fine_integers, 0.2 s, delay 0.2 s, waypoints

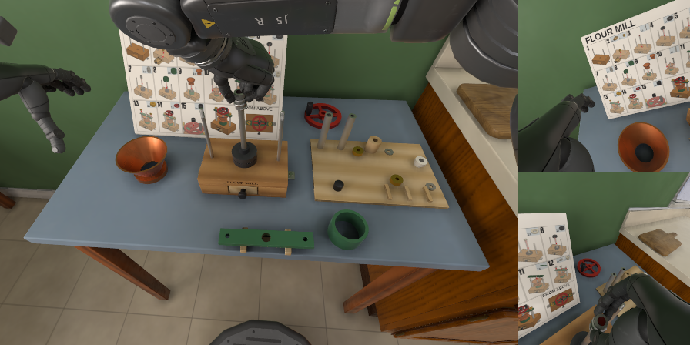R 509 66 1035, 27 15 -95, 50 -87 0, 16, tips 15 29 124, 24 60 125, 6 61 125, -10 43 56, -22 42 51. L 459 358 1002, 6 -25 -97, -97 -26 0, 96, tips 15 36 107, 21 -130 107, 4 -130 108, -13 -130 105, -31 -125 83. Base. Head 4 45. Camera 133 8 1292, 61 4 -79, 6 -100 -1
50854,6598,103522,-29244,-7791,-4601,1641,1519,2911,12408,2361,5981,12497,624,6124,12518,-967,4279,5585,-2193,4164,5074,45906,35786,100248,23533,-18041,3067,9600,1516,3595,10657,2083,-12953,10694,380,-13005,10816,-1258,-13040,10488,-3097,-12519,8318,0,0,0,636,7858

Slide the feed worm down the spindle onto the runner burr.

50870,6603,102907,-29244,-7786,-4599,159,1622,4515,11915,2243,5262,12261,583,5296,12186,-1017,4234,5600,-2149,4138,5095,45905,35807,100236,23539,-18043,3071,9600,1485,3571,10740,2083,-12957,10688,388,-13012,10861,-1267,-13057,10477,-3072,-12473,8386,33,63,6,636,7858
